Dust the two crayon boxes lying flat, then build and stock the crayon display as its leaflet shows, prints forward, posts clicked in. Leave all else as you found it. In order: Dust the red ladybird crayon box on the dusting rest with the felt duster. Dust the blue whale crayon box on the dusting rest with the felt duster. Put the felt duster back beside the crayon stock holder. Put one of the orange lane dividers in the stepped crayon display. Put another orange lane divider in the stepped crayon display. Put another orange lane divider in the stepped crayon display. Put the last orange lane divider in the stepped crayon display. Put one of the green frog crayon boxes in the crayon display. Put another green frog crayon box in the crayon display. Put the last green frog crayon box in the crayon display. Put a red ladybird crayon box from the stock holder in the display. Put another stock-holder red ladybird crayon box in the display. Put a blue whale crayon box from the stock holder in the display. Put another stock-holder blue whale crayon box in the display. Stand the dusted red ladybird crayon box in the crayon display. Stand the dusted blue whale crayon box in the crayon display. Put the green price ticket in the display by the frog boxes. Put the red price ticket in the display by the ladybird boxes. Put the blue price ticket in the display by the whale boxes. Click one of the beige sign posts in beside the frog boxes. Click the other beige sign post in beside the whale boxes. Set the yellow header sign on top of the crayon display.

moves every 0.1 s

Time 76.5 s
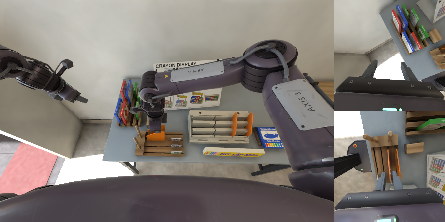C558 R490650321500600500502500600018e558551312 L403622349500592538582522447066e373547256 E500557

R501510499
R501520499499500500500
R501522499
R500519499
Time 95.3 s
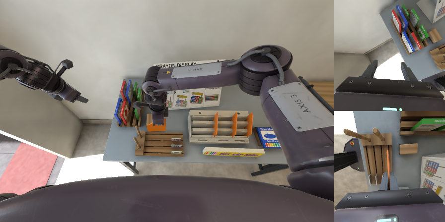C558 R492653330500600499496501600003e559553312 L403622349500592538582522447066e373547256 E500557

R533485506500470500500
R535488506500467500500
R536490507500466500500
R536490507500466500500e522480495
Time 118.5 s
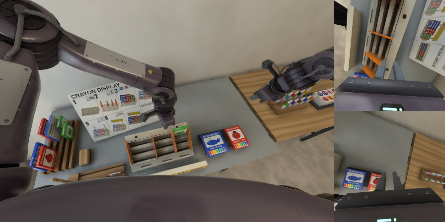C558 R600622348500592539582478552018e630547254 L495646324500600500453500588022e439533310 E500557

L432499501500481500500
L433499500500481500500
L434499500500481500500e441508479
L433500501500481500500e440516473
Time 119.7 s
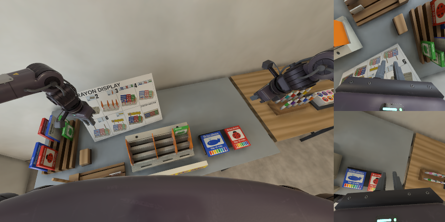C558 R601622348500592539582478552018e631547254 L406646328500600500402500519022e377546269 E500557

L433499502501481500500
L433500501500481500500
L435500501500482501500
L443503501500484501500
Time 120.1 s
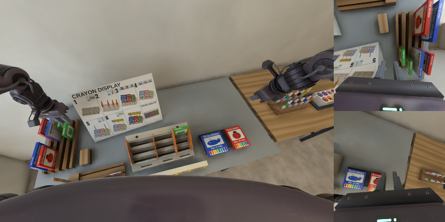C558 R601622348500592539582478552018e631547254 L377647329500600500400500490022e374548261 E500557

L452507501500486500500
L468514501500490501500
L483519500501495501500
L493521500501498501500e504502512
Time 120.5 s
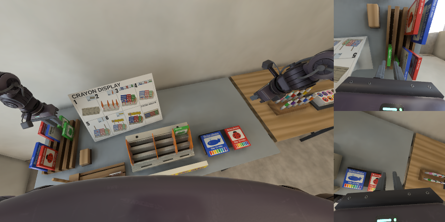C558 R601622348500592539582478552018e631547254 L364654329500600500403500478022e375550263 E500557

L498520499
L500511499
L501503498500500500500
hold
hold
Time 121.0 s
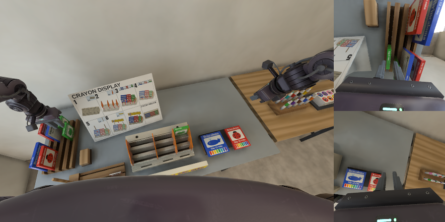C558 R601622348500592539582478552018e631547254 L364659329500600500403500477022e376550266 E500557

hold
hold
L502499500
hold
hold
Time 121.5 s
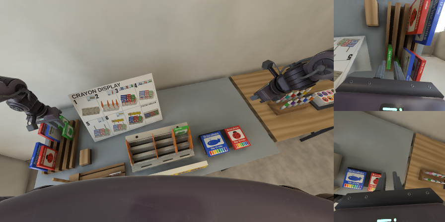C558 R601622348500592539582478552018e631547254 L365659330500600500403500477022e376550266 E500557

L501499499
hold
L500500499
L501508499
L501517499
L501519499e504513509
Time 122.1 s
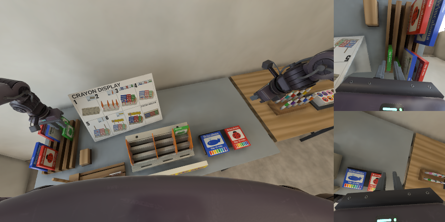C558 R601622348500592539582478552018e631547254 L365663330500600500403500477022e376552268 E500557

L501517500
L500516498
L500514499
L500509499
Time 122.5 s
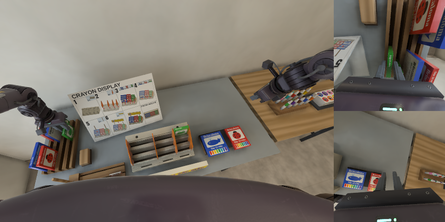C558 R601622348500592539582478552018e631547254 L365670330500600500403500477022e378556270 E500557

hold
L501499499
L501499498501500500478
hold
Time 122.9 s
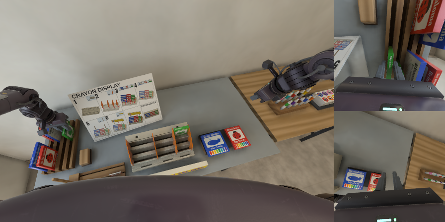C558 R601622348500592539582478552018e631547254 L365671330500600501403500477022e378556270 E500557

L500499499
hold
hold
hold
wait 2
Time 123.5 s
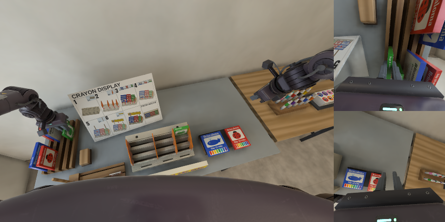C558 R601622348500592539582478552018e631547254 L365671330500600501403500477012e378556270 E500557

L500486499
L500472499
L502466498
L505466496500501500500
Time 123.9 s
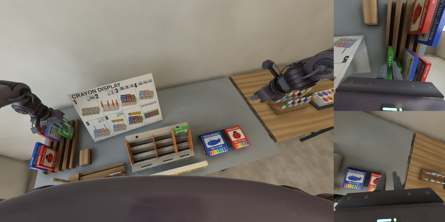C558 R601622348500592539582478552018e631547254 L365662330500600501403500477012e376553266 E500557

L514467491500504500500
L526470485500508500500
L539472478500513500500
L548473472501516500500
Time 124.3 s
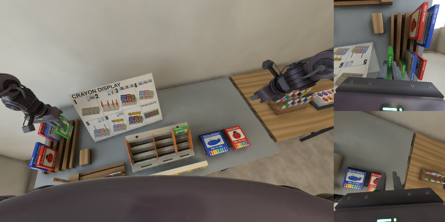C558 R601622348500592539582478552018e631547254 L376648324500600502401500490012e372549254 E500557

L552474471501517499500
L553475473501518499500
L556478478501518499500
L559482483501518499500
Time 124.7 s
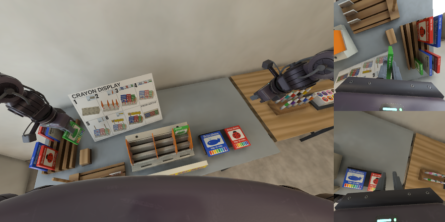C558 R601622349500592539582478552018e631547255 L399637313501600505401500517012e370550245 E500557

L562487490501518499500
L564491496501518499500
L565493500501517499500
L565495502501517499500e518484555
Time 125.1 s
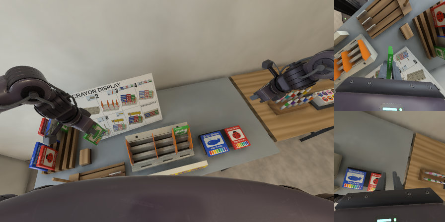C558 R601622349500592539582478552018e631547255 L423633310502600506408500540012e373548258 E500557

L565495503501517499500e525481560
L564494503501517499500e530486558
L565495501501517498500e536489555
L564495502501517498500
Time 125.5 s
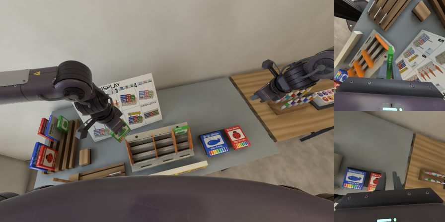C558 R601622348500592539582478552018e630547254 L456630312505600506424500565012e386541283 E500557

L564494503501517498500
L564495502501517498500
L564495502501518498500
L563494502501518498500e556496530
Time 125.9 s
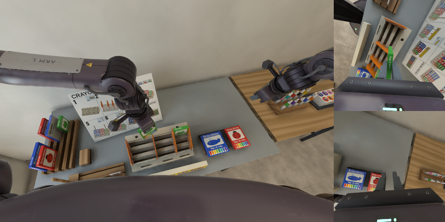C558 R601622348500592539583478552018e630547254 L484628313509599506444500583012e408539302 E500557

L563494502501517498500e557495524
L561495502501516498500e556497518
L554499501501515498500
L545503501501513498500
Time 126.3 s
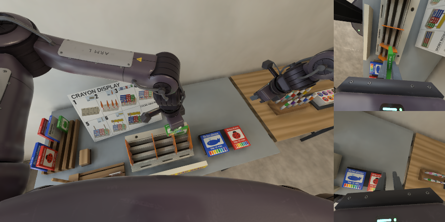C558 R601622348500592539583478552018e630547254 L509627314512599504464501593012e432538311 E500557

L529511500501508499500
L515518500501504499500
L505521500501502499500
L500519499
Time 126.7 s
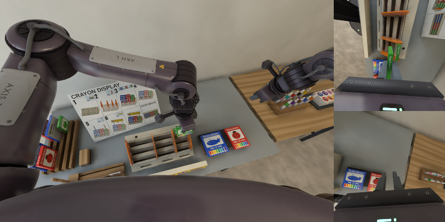C558 R600622348500592539582478552018e630547254 L521635315513599504475500597012e441542312 E500557

L499511499
L499503499
hold
hold
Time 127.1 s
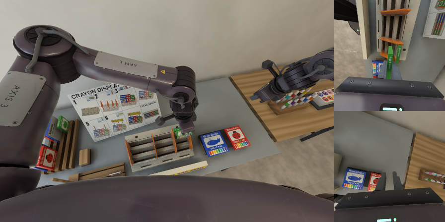C558 R601622348500592539582478552018e630547254 L521638315513599504475500597012e442544312 E500557

hold
hold
L498499499
L497500499
hold
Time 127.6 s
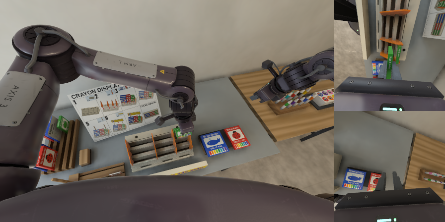C558 R601622348500592539582478552018e630547254 L520638315513599504475500597012e441544312 E500557

hold
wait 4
L496502498
L494505498
L494507498
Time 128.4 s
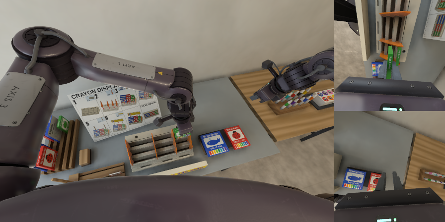C558 R601622348500592539583478552018e630547254 L519639314513599504475500597012e440544312 E500557

L495507498499500501500
L499510499498500504500
L504514500498500508500
L506518500498500509500
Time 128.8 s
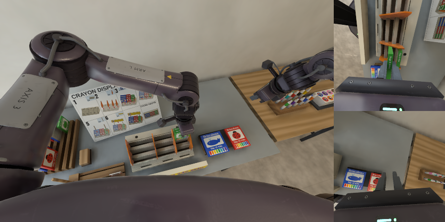C558 R601622348500592539582478552018e630547254 L520645315505600501475500597012e446547312 E500557

L504520500499500507500
L501523499500500504500
L500526499
L499525499
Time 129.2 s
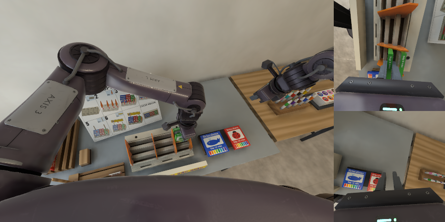C558 R600622348500592539582478552018e630547254 L521656315500600500475500597012e454552312 E500557

L499522499
L500517499
L499512499
L499506499
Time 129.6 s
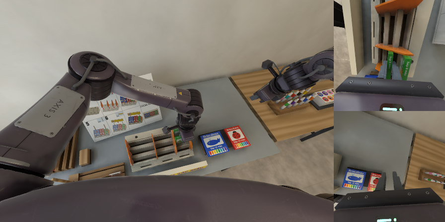C558 R601622348500592539582478552018e630547254 L521663315500600500475500597012e456557311 E500557

hold
hold
hold
L499500499500500500510
hold
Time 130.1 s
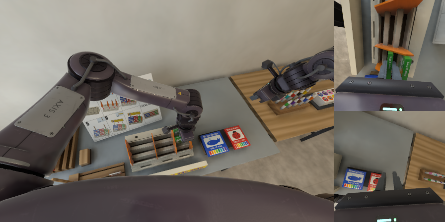C558 R601622348500592539583478552018e630547254 L521663315500600500475500597012e456557311 E500557

hold
hold
hold
hold
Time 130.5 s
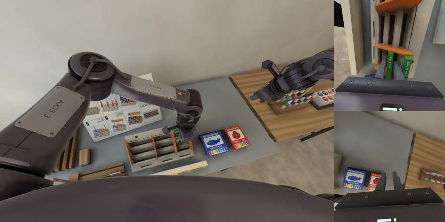C558 R601622348500592539582478552018e630547254 L521664315500600500475500597022e456557311 E500557

hold
hold
L499485499
L499472499
L497467499
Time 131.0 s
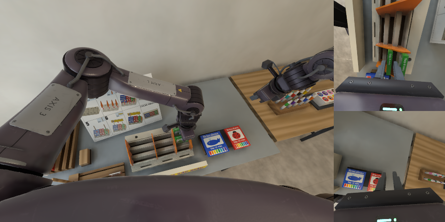C558 R600622348500592539582478552018e630547254 L521658315500600500475500597022e455554312 E500557

L491468500500498500500
L475475503500494500500
L457483505499489500500
L443489507499486500500e448489498
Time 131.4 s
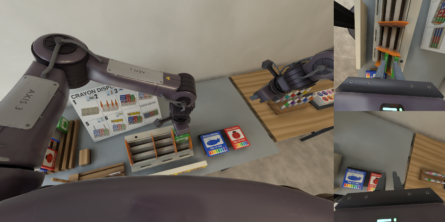C558 R600622348500592539583478552018e629547254 L513647316500600500469500595022e442548313 E500557

L437493508500485500500
L436494508500484500500
L436495508500484500500
L436494508500484501500
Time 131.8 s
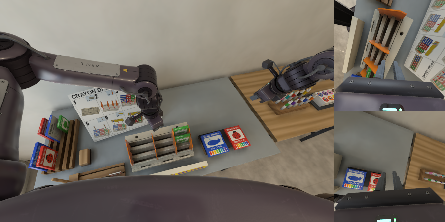C558 R601622348500592539582478552018e630547254 L483644321501600500444500583022e416544307 E500557

L437494508500484501500
L436494508500484500500
L435494509499484500500e457495467
L436494509499484500500e464495467
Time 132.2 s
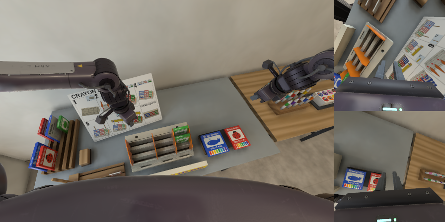C558 R601622348500592539583478552018e630547254 L458641325501600500428500569022e394542293 E500557

L437494509500484501500e468498467
L436494508500484501500e474499468
L436494508500484500500
L437494509500484500500
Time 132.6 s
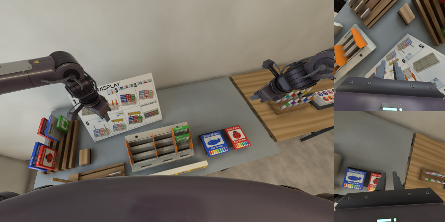C558 R601622348500592539582478552018e631547254 L427638330501600500411501546022e382541277 E500557

L437495509500483501500
L437498508500483501500
L437502508500484501500
L438510508500484500500e498502496
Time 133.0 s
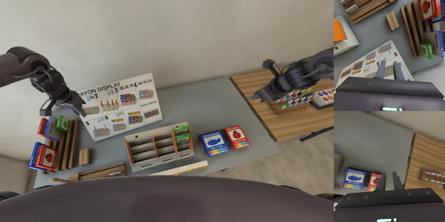C558 R601621348500592539582478552018e631547254 L399637334500600500402500522022e377544268 E500557

L439517508500483500500
L441523508500483501500
L444528508500484501500
L447528508501485501500
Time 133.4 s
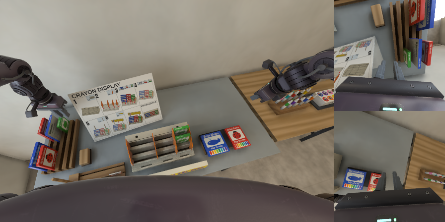C558 R601622348500592539582478552018e631547254 L372648338501600499400501496022e378547271 E500557

L451526507501486501500
L461521505501488501500
L472515504501491501500
L486507502
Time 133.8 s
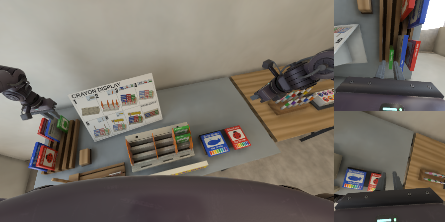C558 R601622348500592539582478552018e631547254 L355657340500600500402500479022e383554280 E500557

L497502501
hold
L502499499500500500500
hold
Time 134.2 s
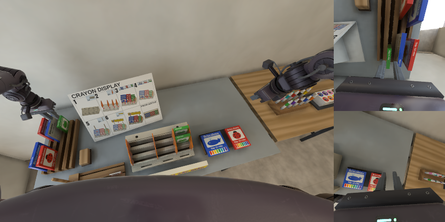C558 R601622348500592539582478552018e631547254 L353658341500600500403500477022e384555281 E500557

hold
hold
hold
L502499498
L503498498
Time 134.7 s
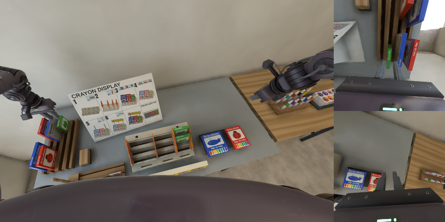C558 R601622348500592539582478552018e631547254 L353658341500600500403500477022e384555281 E500557

hold
hold
hold
L502509498
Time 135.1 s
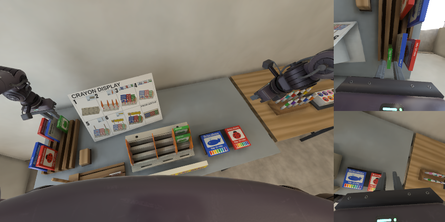C558 R601622348500592539582478552018e631547254 L353658341500600500403500477022e384555281 E500557

L502518498
L502519499
L501517499
L501516499
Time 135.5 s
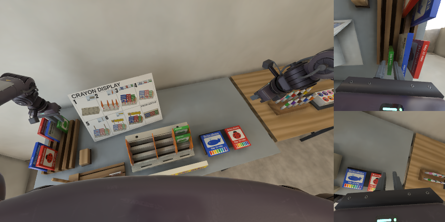C558 R601622348500592539582478552018e631547254 L354666341500600500403500477022e386560283 E500557

L500514498
L501507498
L501501498
hold
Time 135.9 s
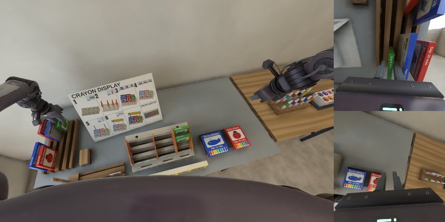C558 R601622348500592539582478552018e631547254 L354671341500600500403500477022e388562284 E500557

L500499499501500501478
L500499499
L500499498500500500500
hold
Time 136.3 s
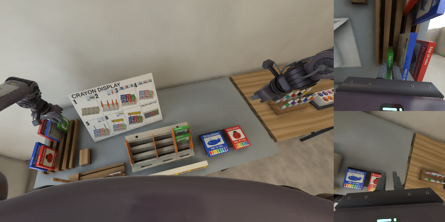C558 R601622348500592539582478552018e631547254 L354671341500600500403500477013e388562284 E500557

hold
hold
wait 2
L501481498
L501463499
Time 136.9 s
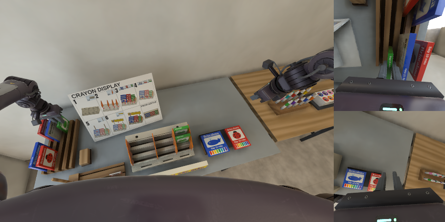C558 R601622348500592539582478552018e631547254 L354668341499600500403500477012e386560282 E500557

L501454498
L502453497
L501452498
L501452499
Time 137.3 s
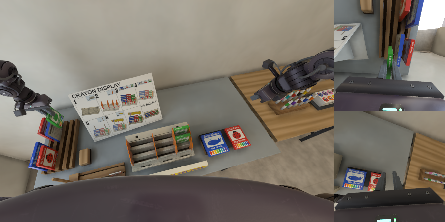C558 R601622348500592539582478552018e631547254 L354647341499600501403500478012e381549276 E500557

L501452499
L502453499
L506454498500501500500
L513456496500503500500
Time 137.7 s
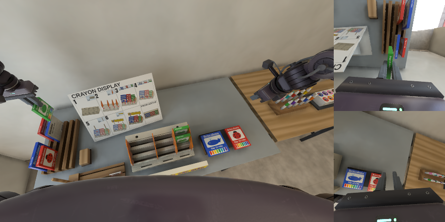C558 R601622348500592539582478552018e631547254 L354629341500600501403500478012e379542272 E500557

L530466493500507499500e496485488
L547478490500512499500e495486484
L558489487501515500500e494493483
L563496486501516500500e495499486
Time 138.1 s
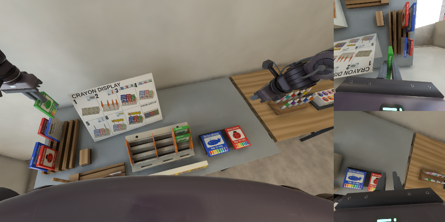C558 R601622348500592539582478552018e631547254 L373616338500600502400500495012e376537263 E500557

L564499486501517499500e497500492
L564501486501517499500e500500500
L564501487501516499500e502497505
L564500487501516498500e504496510
